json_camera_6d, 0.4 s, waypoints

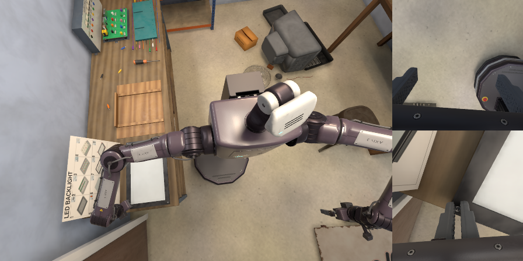R -401 451 1019, 3 29 96, 81 -57 15, 8. L 715 411 902, 3 29 96, -99 13 0, 110. Base. Camera 1903, -3 -29 -96
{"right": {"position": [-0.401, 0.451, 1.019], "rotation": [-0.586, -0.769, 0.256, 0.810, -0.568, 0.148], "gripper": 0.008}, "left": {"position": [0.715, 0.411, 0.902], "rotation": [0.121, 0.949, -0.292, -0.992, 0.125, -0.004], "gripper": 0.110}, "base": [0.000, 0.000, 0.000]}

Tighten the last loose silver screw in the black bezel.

{"right": {"position": [-0.401, 0.450, 1.019], "rotation": [0.254, -0.928, 0.273, 0.967, 0.235, -0.104], "gripper": 0.000}, "left": {"position": [0.715, 0.411, 0.902], "rotation": [0.121, 0.949, -0.292, -0.992, 0.125, -0.004], "gripper": 0.110}, "base": [0.000, 0.000, 0.000]}
